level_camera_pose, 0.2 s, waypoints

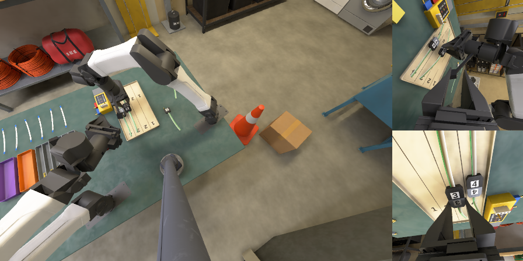R -364 581 367, -14 96 23, -86 0 -50, 31. L -364 456 219, 1 41 91, 27 -88 39, 27. Camera 619, 0 93 36, 100 0 0
R409645342486596523414500450031 L409614305501541591527412539027

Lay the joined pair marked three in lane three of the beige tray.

R409650342486597522413498450021
